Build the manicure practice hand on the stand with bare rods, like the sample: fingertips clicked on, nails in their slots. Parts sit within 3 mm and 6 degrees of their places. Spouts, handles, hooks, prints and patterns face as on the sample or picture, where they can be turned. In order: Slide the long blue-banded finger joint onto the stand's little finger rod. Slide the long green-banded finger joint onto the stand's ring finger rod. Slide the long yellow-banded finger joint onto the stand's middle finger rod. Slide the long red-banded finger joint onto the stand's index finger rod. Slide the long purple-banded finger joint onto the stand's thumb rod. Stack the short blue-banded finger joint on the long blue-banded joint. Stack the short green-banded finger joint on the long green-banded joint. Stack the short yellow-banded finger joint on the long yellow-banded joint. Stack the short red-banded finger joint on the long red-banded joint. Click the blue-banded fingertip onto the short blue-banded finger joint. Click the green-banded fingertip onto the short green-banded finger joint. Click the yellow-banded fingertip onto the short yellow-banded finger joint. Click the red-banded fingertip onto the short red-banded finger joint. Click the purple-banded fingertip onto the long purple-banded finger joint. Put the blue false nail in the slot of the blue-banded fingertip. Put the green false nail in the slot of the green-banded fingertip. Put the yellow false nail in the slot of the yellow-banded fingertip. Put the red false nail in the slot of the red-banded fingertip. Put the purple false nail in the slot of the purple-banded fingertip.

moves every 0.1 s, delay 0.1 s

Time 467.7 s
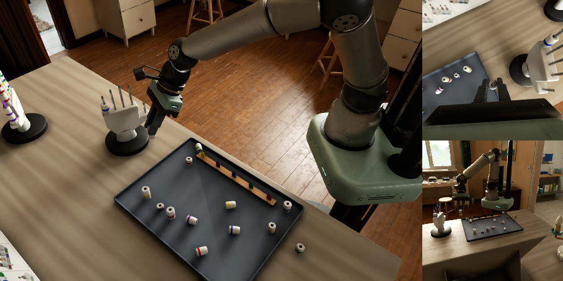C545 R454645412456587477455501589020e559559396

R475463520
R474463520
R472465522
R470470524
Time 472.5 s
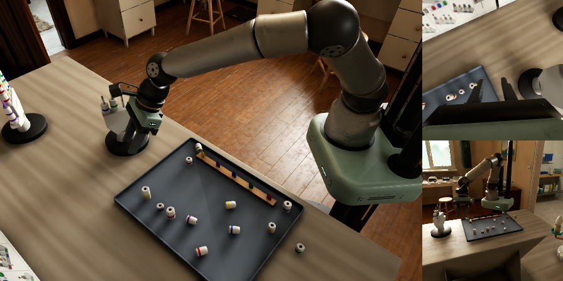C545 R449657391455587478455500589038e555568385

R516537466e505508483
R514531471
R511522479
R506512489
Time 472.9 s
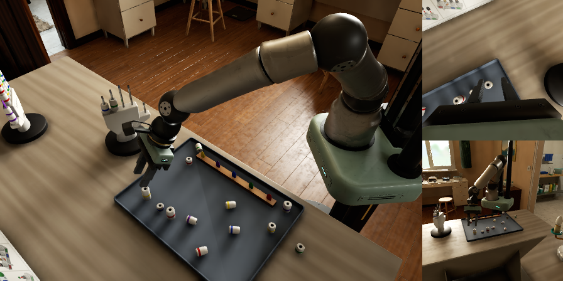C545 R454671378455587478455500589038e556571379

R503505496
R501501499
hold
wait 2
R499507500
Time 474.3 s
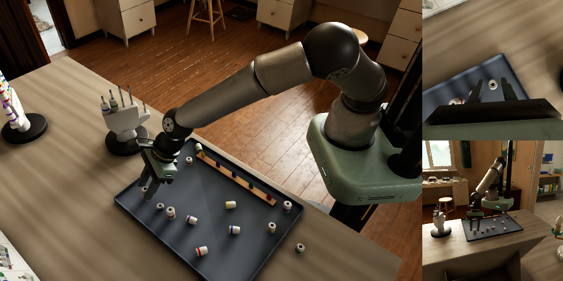C545 R455679377455587478455500589038e553574378

hold
hold
hold
hold
hold
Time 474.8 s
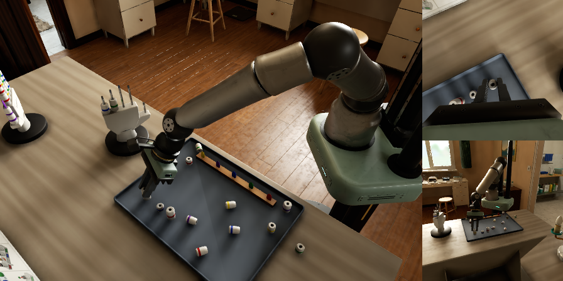C545 R455679377455587478456500590020e553574378

R500495501
R500486501
R497475507
R493466518e506489508
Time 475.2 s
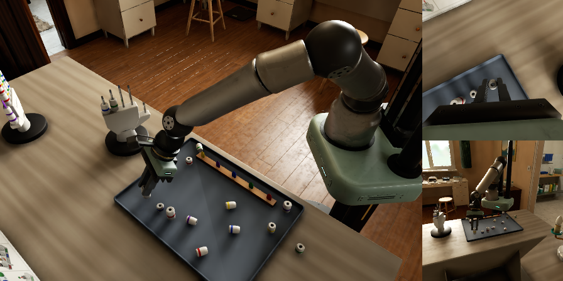C545 R455675378455587478456500590020e555572379

R490462527e503488512
R489461531e500488515
R488462533e498490516
R488462533e497491517
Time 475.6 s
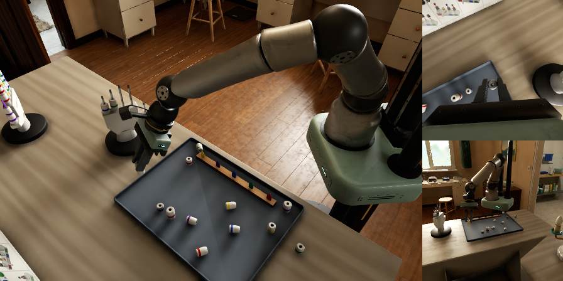C545 R450656392455587478456500590020e556567385

R487462533e496493517
R487462533e495494517
R488463533e494495517
R488462533e492496518
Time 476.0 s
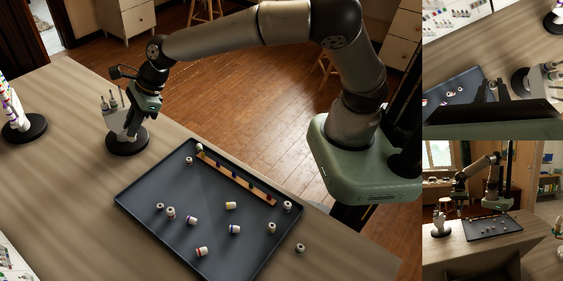C545 R446641405455587478456500590020e554564393

R487463534e490498519
R487466536e487501520
R486474539e484504522
R484483542e480508524
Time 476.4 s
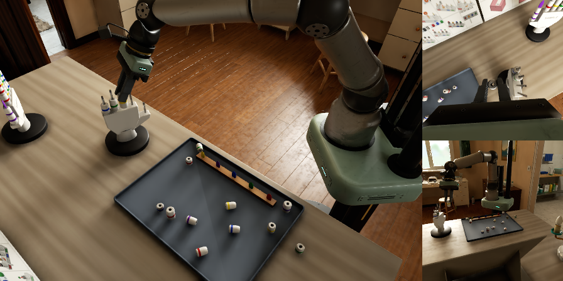C545 R440624423455587478456500590020e549564402

R486491537e481508522
R490497527e486507516
R494499515
R497501506
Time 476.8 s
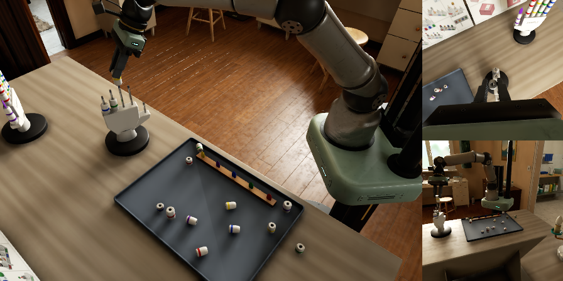C545 R435622435455587478456500590020e543567409

hold
hold
hold
hold
R501504500
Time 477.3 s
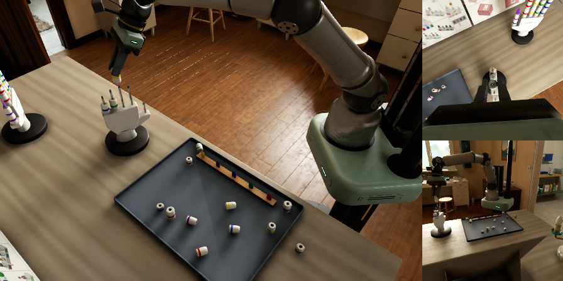C545 R435622436455587478456500590020e543567409

R501508500
R500510500
R500511500
R500517500
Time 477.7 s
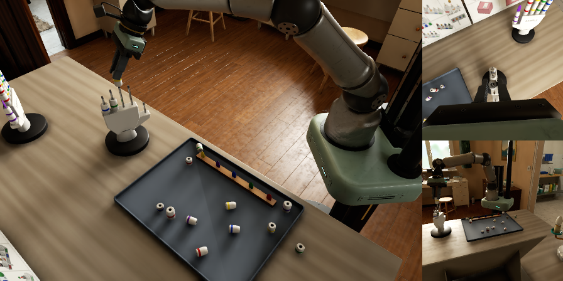C545 R435626436455587478456500590020e542568409

R500523500
R500526500
R500526500
R500527500
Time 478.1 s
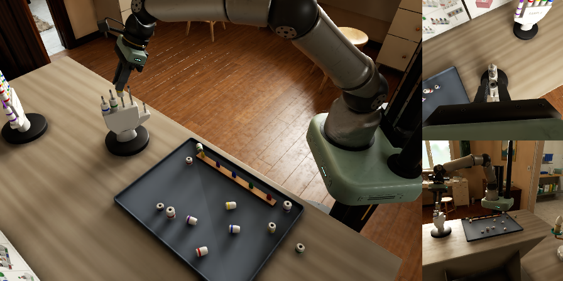C545 R435637436455587478456500590020e541570408

R500526500e494508497
R501517500e495506497
R500509500
hold
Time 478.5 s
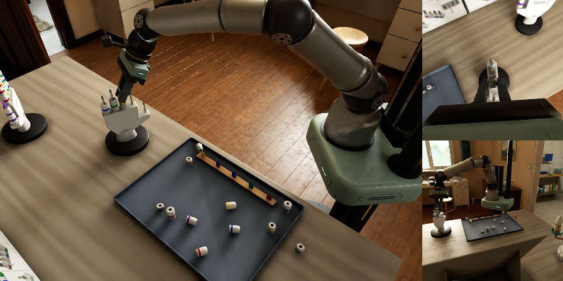C545 R435645436455587478456500590020e539572407

hold
R500502500500500499518
hold
hold
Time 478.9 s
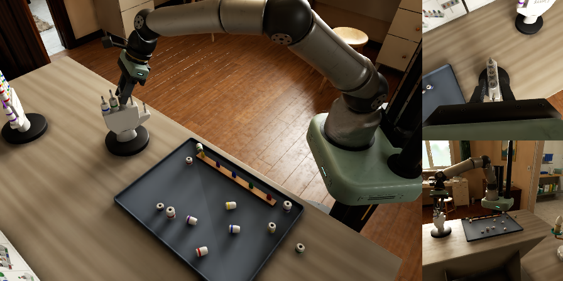C545 R435646436456587478456500590038e539572407

hold
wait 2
R500498500
R500490500
R500479499
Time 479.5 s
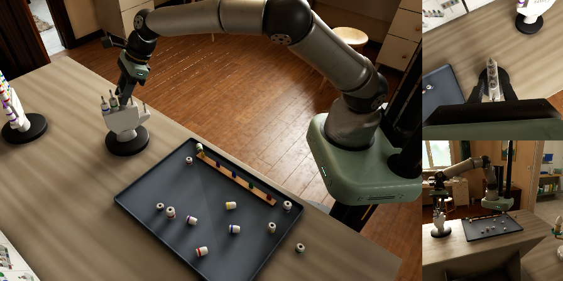C545 R435644436456587478456500590038e539572408

R501466498
R503459494
R512467480
R519484465e525484479
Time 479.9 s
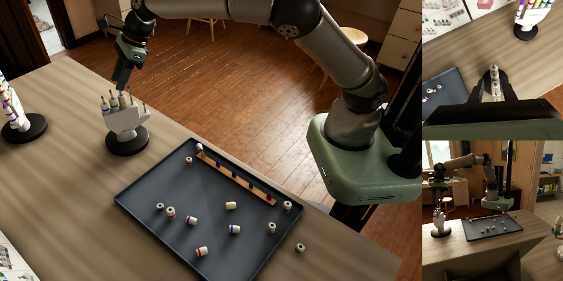C545 R437629432455587478456500590038e545566407

R522502458e526486475
R522516458500499500500e525489477
R522524460
R521527461500500500500
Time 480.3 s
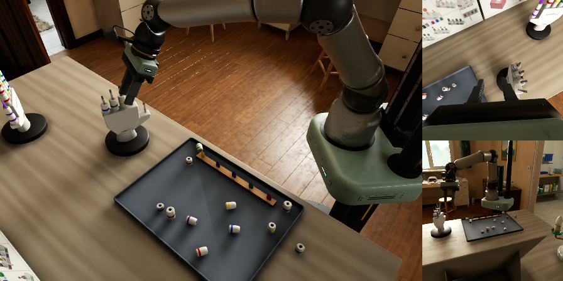C545 R447634413455587478455500589038e555561396

R521528461
R521529462
R521529462
R520529462e513502482
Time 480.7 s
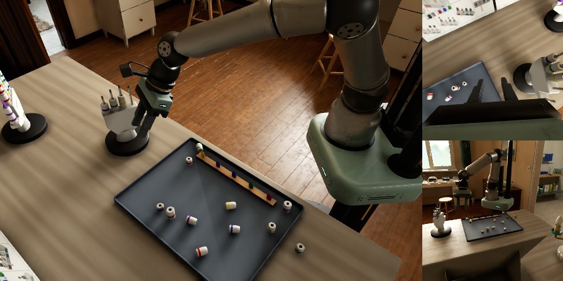C545 R457648394455587478456500590038e563560389

R520529461e512504481
R521529461e511504483
R521529462e510505484
R521529462e509506484
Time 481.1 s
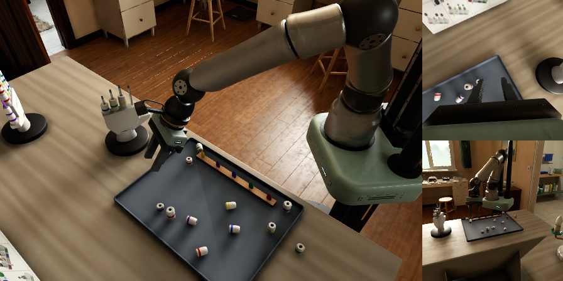C545 R464659379455587478456500590038e568562381

R520528463e508507484
R519525466e507508485
R514520474e505507488
R509513482e503505492
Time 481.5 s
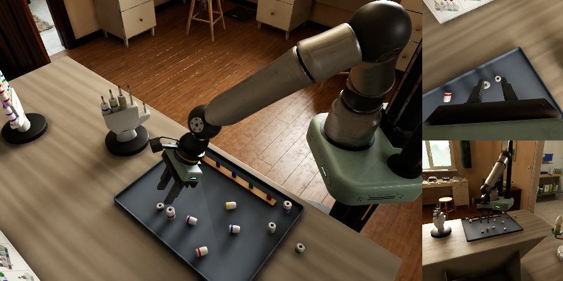C545 R472670364455587478456500590038e571565375

R504506492e501502497
Re500500499
hold
hold
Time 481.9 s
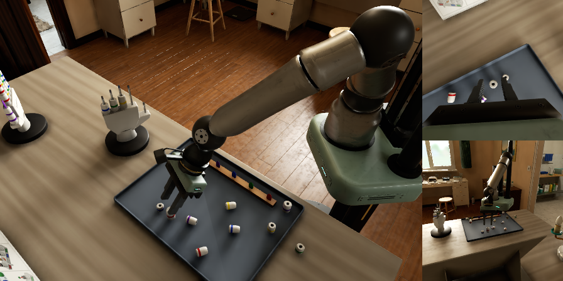C545 R473672362455587478456500590038e571565374

R500500500
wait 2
R500509500
R500518500
R499519500
R500515500
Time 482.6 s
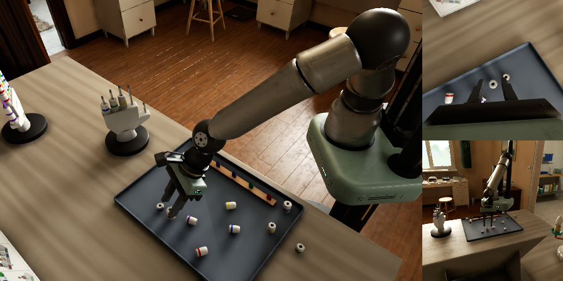C545 R473678362455587478456500590038e568568373

R500509500
hold
hold
hold
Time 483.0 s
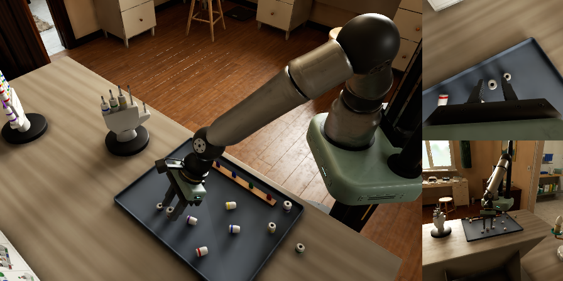C545 R473680362455587478456500590038e566568373

R501500500500499500462
hold
R500500500
hold
hold
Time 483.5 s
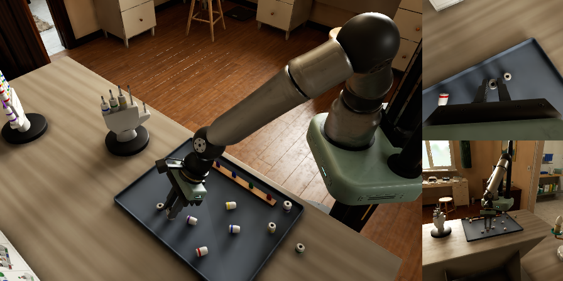C545 R473680362455587478455500589021e566568374

hold
R500495501
R499485502
R496476509
R490470523e505489510
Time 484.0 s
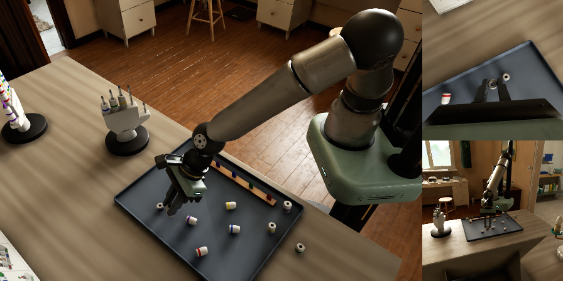C545 R472674363455587478455500589021e568566375

R485467534e501489514
R483468538
R482469540
R482469541
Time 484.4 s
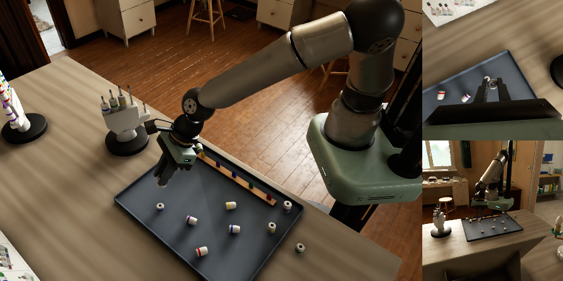C545 R466660380455587478455500589021e568561382

R482469540
R482469540
R482469540
R482470540e489499514
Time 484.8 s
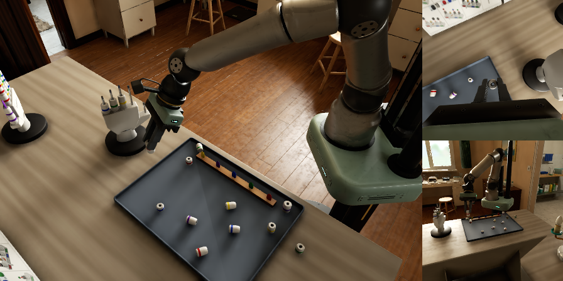C545 R458646398456587478455500589021e564558391

R482469540e488501514
R482470539e487501516
R482470541e484502518
R481473541
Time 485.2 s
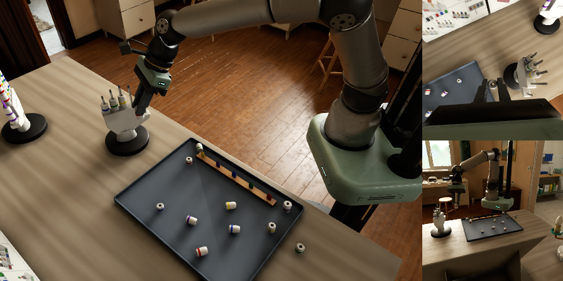C545 R450633416456587478455500589021e558559398

R481478542
R480486544
R483493539
R487498528
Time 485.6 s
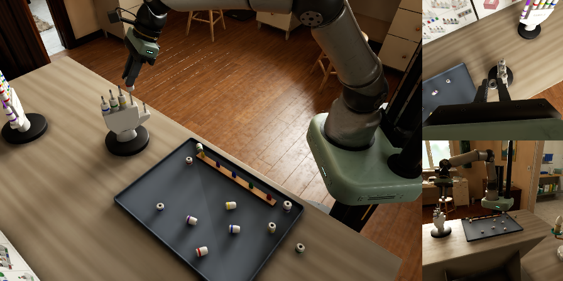C545 R442626436456587478455500589021e549562407

R493499515
R497500506
hold
hold
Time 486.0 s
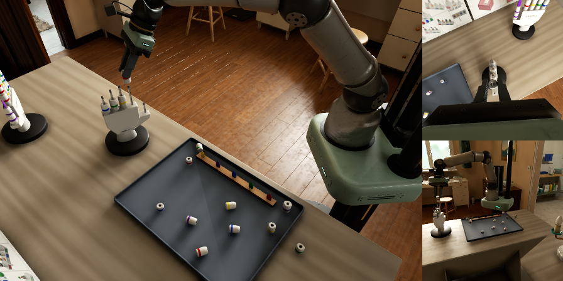C545 R441626439455587478455500589021e546564410

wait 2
R500504500
R501509500
R501510500
R500511500
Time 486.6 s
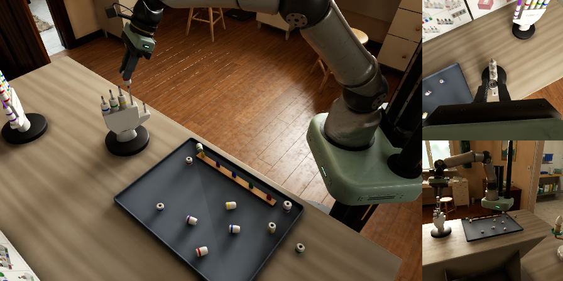C545 R441628439455587478455500589021e546564410

R500520500e494506496
R500530500
R500535499
R500533500
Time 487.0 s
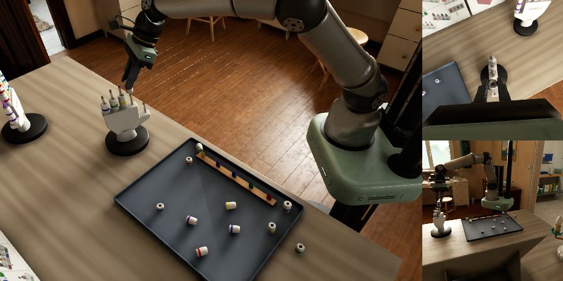C545 R441640439455587478455500589021e543567408

R500523500
R500511500
hold
hold
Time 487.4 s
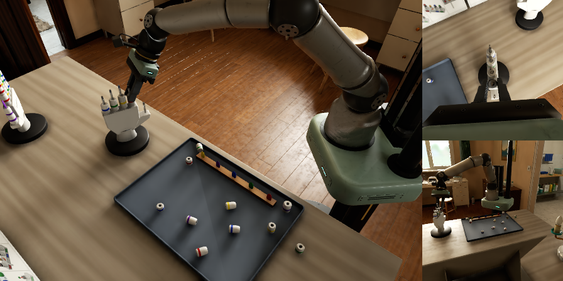C545 R441646439455587478455500589021e542568409

R500502500500500499518
hold
R500502500500500500500
hold
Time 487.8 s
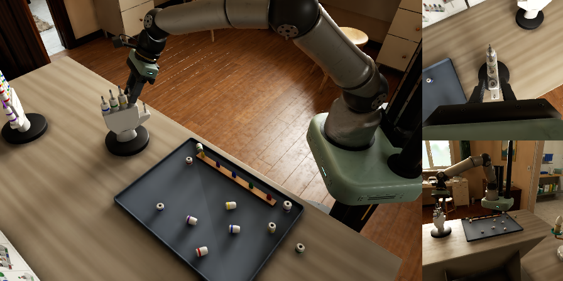C545 R441647439456587477455500589039e542569409

hold
R500499500
R500494500
R500484500
